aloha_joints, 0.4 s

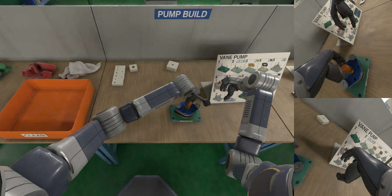R joints 44 34 -21 86 19 -81 -10, 544 -414 162, 0 0 -100, 99 -17 0, 46, tips 15 16 124, 24 77 125, 6 77 125, -10 41 66, -21 39 59. L joints -23 56 -50 53 29 -59 19, 515 -231 127, 0 -1 -100, -71 71 -1, 20, tips 15 -27 124, 24 -63 125, 6 -62 125, -10 -43 56, -22 -42 51. Torso joints 653. Base. Head 0 53. Camera 108 -2 706, 60 0 -80, 0 -100 0
[-0.403, 0.977, -0.879, 0.918, 0.498, -1.024, 0.329, 0.21, 0.015, -0.027, 0.124, 0.024, -0.063, 0.125, 0.006, -0.062, 0.125, -0.010, -0.043, 0.056, -0.022, -0.042, 0.051, 0.774, 0.595, -0.371, 1.501, 0.340, -1.413, -0.166, 0.48, 0.015, 0.016, 0.124, 0.024, 0.077, 0.125, 0.006, 0.077, 0.125, -0.010, 0.041, 0.066, -0.021, 0.039, 0.059, 0.653, 0.000, 0.000, 0.000, -0.001, 0.926]

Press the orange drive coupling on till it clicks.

[-0.407, 0.967, -0.880, 0.906, 0.492, -1.007, 0.329, 0.06, 0.018, -0.044, 0.119, 0.022, -0.050, 0.120, 0.006, -0.059, 0.124, -0.010, -0.043, 0.056, -0.022, -0.042, 0.050, 0.774, 0.595, -0.371, 1.501, 0.340, -1.413, -0.166, 0.48, 0.014, 0.015, 0.124, 0.024, 0.077, 0.125, 0.006, 0.077, 0.125, -0.010, 0.041, 0.065, -0.021, 0.039, 0.059, 0.653, 0.000, 0.000, 0.000, 0.000, 0.926]
